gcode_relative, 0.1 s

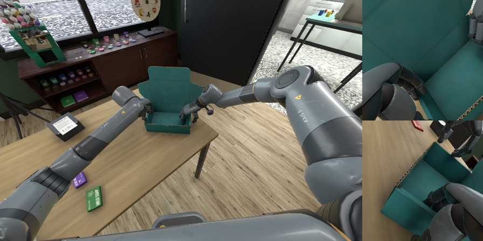R 617 -107 33, -2 -5 -100, 20 98 -5, 37, tips 17 24 124, 26 77 125, 6 79 125, -15 77 121. L 628 128 98, -5 2 -100, -95 30 6, 44, tips 17 -16 123, 26 -77 124, 6 -78 125, -15 -78 121. Base. Head -6 50. Camera 122 -8 642, 64 -6 -77, -10 -100 0

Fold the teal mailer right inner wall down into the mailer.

T1 G91 G1 X0.5 Y-2.0 Z-0.1 A0.6 B-0.3 C0.0 S34.1
T1 M100 (thumb) 0.0 1.7 0.0
T2 G91 G1 X0.0 Y0.0 Z0.0 A0.0 B0.0 C0.0 S50.3
